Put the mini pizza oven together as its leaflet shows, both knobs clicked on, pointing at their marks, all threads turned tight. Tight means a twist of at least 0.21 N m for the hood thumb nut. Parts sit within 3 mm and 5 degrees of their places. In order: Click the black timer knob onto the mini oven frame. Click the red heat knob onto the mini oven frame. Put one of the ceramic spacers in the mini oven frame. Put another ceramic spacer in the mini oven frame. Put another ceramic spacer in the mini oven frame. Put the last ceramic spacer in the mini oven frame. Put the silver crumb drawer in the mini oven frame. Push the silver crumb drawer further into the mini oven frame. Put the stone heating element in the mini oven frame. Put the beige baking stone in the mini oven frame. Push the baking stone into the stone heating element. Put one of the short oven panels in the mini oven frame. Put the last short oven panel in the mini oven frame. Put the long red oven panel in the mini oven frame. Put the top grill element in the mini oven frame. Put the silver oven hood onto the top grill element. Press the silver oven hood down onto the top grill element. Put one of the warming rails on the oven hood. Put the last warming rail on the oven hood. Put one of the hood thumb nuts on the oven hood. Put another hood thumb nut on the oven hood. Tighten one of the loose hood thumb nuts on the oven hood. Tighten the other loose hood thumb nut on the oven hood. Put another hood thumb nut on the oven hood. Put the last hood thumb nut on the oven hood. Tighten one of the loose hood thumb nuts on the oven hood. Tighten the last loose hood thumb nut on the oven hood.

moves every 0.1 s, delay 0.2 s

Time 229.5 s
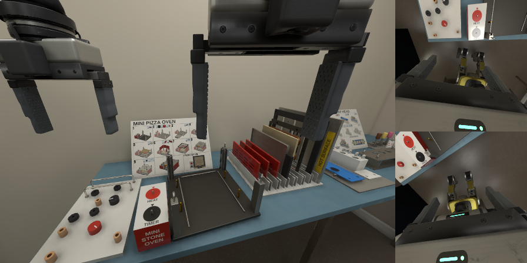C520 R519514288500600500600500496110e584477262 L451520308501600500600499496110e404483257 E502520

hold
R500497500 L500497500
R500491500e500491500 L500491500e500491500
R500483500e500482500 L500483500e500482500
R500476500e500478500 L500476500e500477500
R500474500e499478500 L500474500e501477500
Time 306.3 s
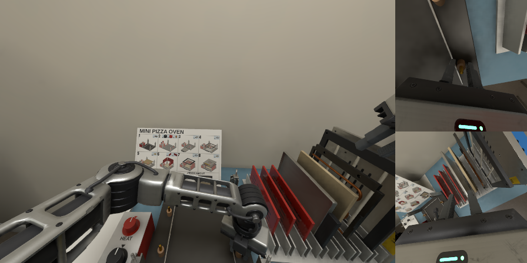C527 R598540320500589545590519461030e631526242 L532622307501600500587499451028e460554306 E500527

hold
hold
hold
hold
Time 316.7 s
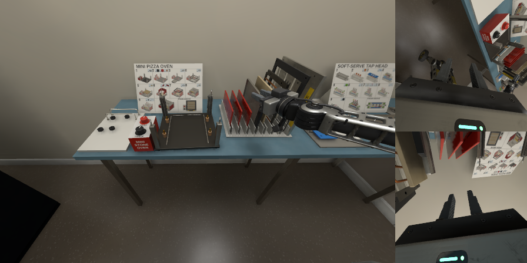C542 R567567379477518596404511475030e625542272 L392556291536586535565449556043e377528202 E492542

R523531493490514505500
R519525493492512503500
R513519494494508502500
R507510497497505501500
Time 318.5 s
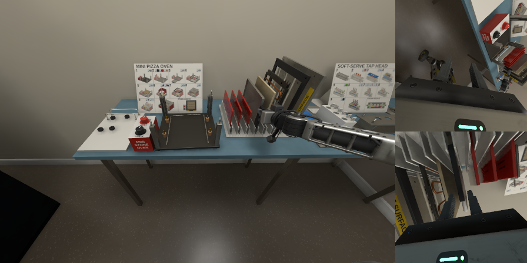C542 R580588388500535594400500500030e619551280 L392556291536586535565449556043e377528202 E492542

R500507520
R500505513
R500503507
R500501503
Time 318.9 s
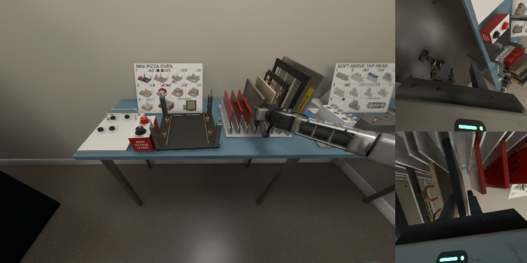C542 R580592398500535594400500500030e614554286 L392556291536586535565449556043e377528202 E492542

hold
hold
R500500500500500500470
hold
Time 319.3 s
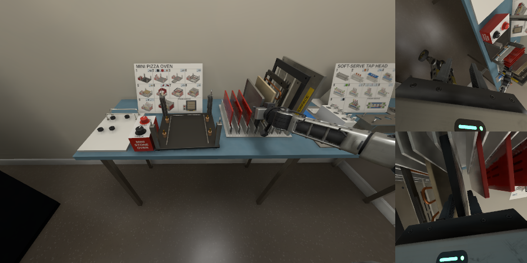C542 R580592399500535594400500500030e613554287 L392556291536586535565449556043e377528202 E492542

hold
hold
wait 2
R500497500499500500500
R500493499496500500500
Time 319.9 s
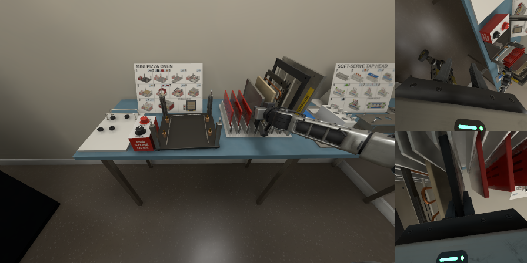C542 R580592399500535594400500500012e613554287 L392556291536586535565449556043e377528202 E492542

R500485499492500500500
R500479499489500500500
R500472498487500500500
R500465497486500500500
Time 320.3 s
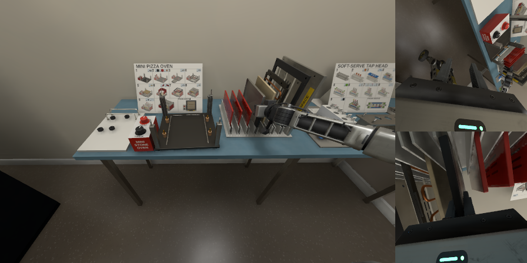C542 R580588399500543590400500500012e614547288 L392556291536586535565449556043e377528202 E492542

R500459496489500500500
R500455496493499500500
R500450495497499500500
R499445494500500500500
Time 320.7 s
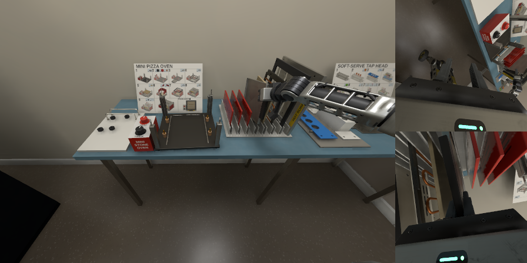C542 R580573397500560580400500500011e614537290 L392556291536586535565449557043e377528202 E492542

R498444493
R497446493502500501500
R490454493502500505500
R480464492502500510500
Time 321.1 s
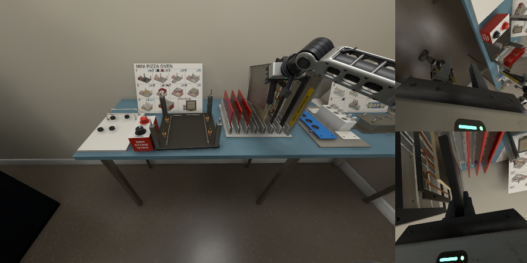C542 R580551395500563578400500500012e614530290 L392556291536586535565449556043e377528202 E492542

R466477490503500515500
R456487488503500520500
R452497485503500524500
R454503481503500525500
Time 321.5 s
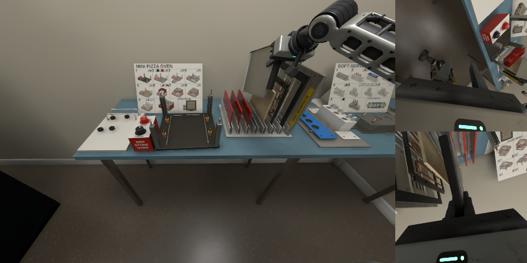C542 R569538391489560579402482500012e613529291 L392556291536586535565449556043e377528202 E492542

R460510475503501525500
R463514470503502525500
R466516467503503524500
R467517466503503524500
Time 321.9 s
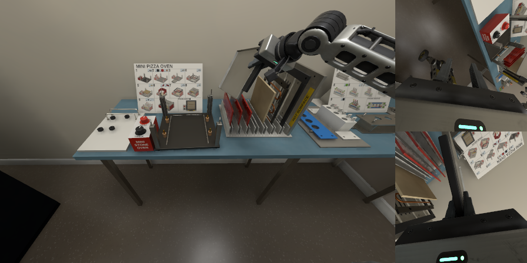C542 R550540382470549582415448500012e617534287 L392556291536586535565449557043e377528202 E492542

R468517467503503525500
R469517467503502524500
R469518469502502523500
R467520472502503523500
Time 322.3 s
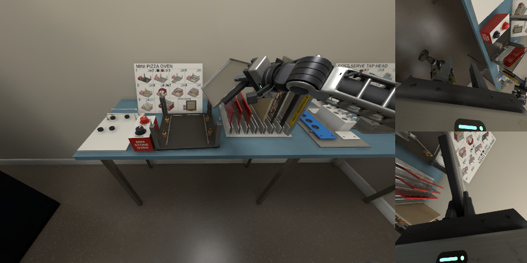C542 R535548367459532586439421500012e619543283 L392556291536586535565449556043e377528202 E492542

R465523478502503521500
R464526484502503518500
R462530490501503517500e468547510
R461533493501503516500e462549506
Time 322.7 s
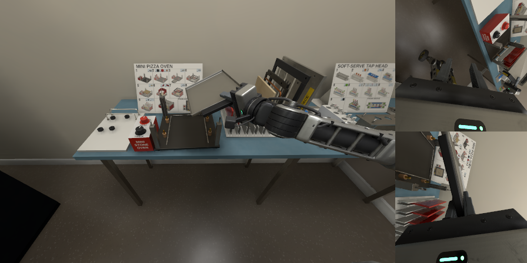C542 R521558357456516588466406500012e612560286 L392556291536586535565449556043e377528202 E492542

R462536494501503514500e461548499
R466538493501503513500e463544492
R475541493501502511500e471536485
R484543493500501508500e480528481
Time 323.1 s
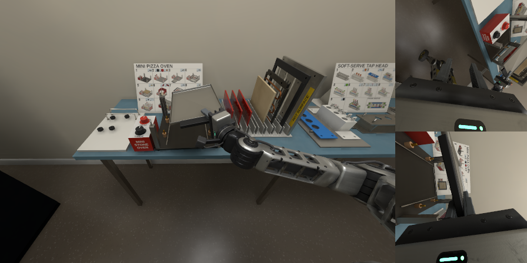C542 R503575353459504591491400500012e595580286 L392556291536586535565449557043e377528202 E492542

R493545493500500506500e488521481
R498543493501500504500e493516482
R500536495501500503500e494512486
R500525496e495508491
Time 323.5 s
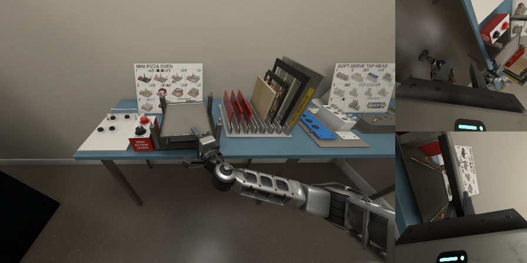C542 R499592351460501592501400501012e589590278 L392556291536586535565449556043e377528202 E492542

R500515498500500502500e496505495
R500507499e497502497
R501502500e498501499
Re499501500
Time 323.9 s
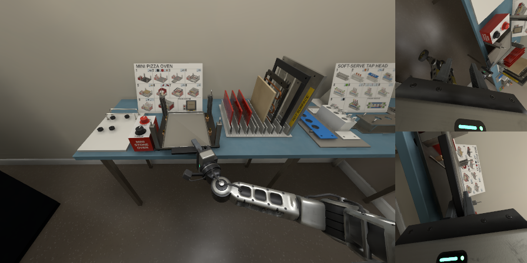C542 R498603350460500592503400502012e588593275 L392556291536586535565449557043e377528202 E492542

R500499500502500500500
hold
hold
hold
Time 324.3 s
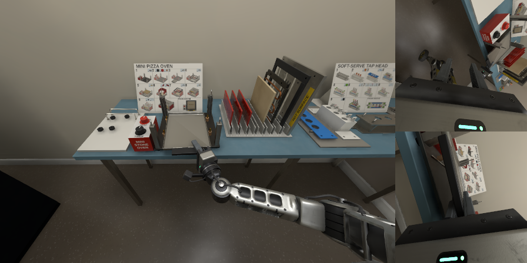C542 R499603350460500592503400501012e588593275 L392556291536586535565449557043e377528202 E492542

R500498499502501501500
R500503499500500502500
R500511499497499503500
R501516500496498503500
R501516500498499503500
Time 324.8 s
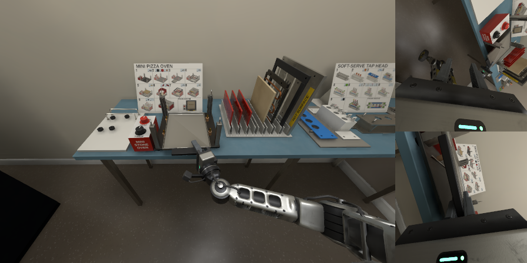C542 R499605349460500592504400502012e588593274 L392556291536586535565449556043e377528202 E492542

R500513500
R499511499500500501500
R500507499500500500500
R501502500501501500500
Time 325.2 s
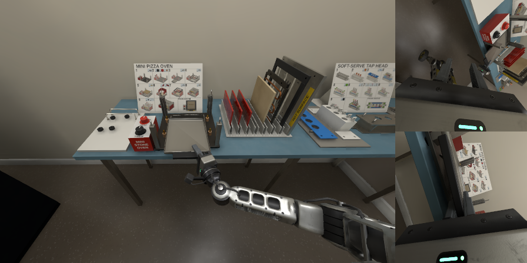C542 R499611349459503591507400506012e587594273 L392556291536586535565449556043e377528202 E492542

R501498500501502501500
R500498499501503501500
R500498499502503500500
R501499500502502500500
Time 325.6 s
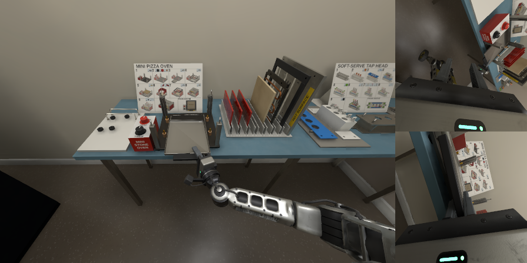C542 R499613349461504592507401507012e586595272 L392556291536586535565449556043e377528202 E492542

R501499500501501500500
R501500500501501499500
R501500501501501498500
R501501502501501497500
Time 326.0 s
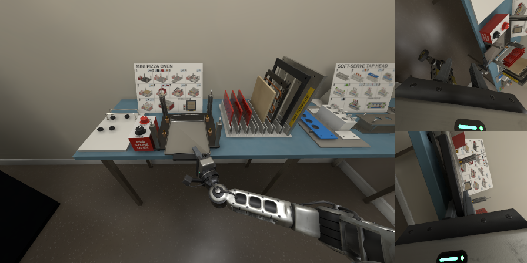C542 R499613349462504592507400507012e585595272 L392556291536586535565449556043e377528202 E492542

R501501502501501497500
R501501502501501497500
R501501502502501498500
R500501503
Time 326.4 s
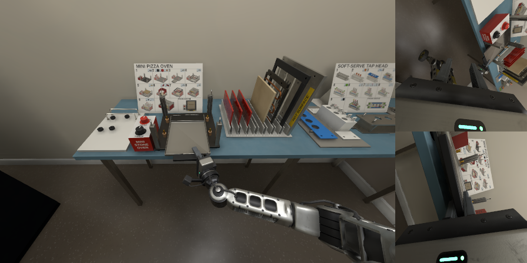C542 R499614350462506592501400507012e585595273 L392556291536586535565449556043e377528202 E492542

R500502503503501501500
R500503504504500501500
R500505504504499500500
R500504505503499500500
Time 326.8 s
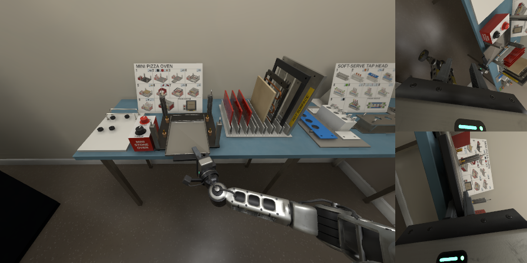C542 R499615351462504592501400504012e584595273 L392556291536586535565449556043e377528202 E492542

R499503504
R500503504503500501500
R500502504
R500501503
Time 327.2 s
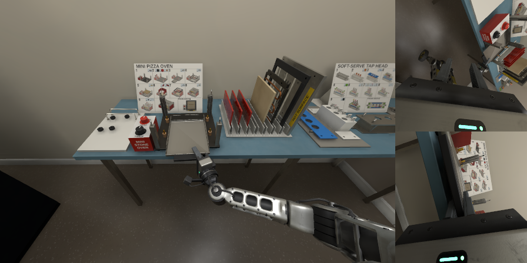C542 R499617353461501592500400502012e583596274 L392556291536586535565449556043e377528202 E492542

R500500502502500501500
hold
hold
R500500500499500500510
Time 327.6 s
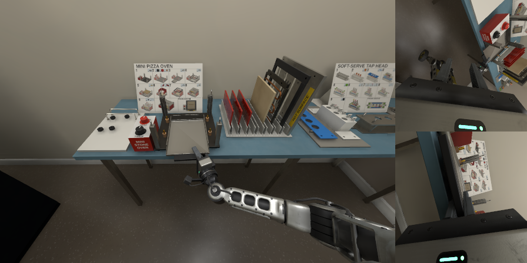C542 R499618354461499592501400499012e582596274 L392556291536586535565449556043e377528202 E492542

R500500500500500500506e502497503
hold
hold
R500501498
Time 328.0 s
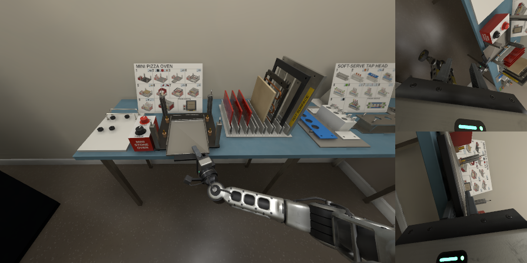C542 R499618354461499592500400499018e582595275 L392556291536586536565449556043e377528202 E492542

R501500494
R502500489499501500500
R503500481499503500500
R503500474500504500500
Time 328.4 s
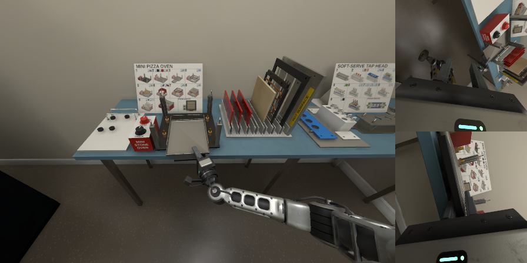C542 R499618352461499592501400499018e583596274 L392556291536586535565449556043e377528202 E492542

R504500469500504499500
R504500470500504499500
R503500477500504500500
R502500485
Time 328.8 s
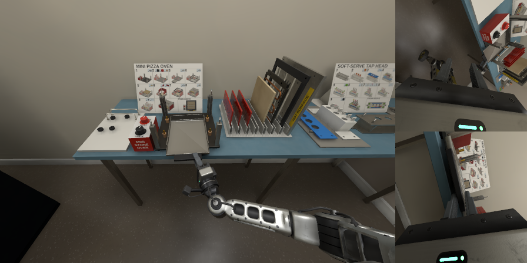C542 R500618341466500594500400500018e585598266 L392556291536586535565449556043e377528202 E492542

R501500493
hold
hold
R500500500500500500482
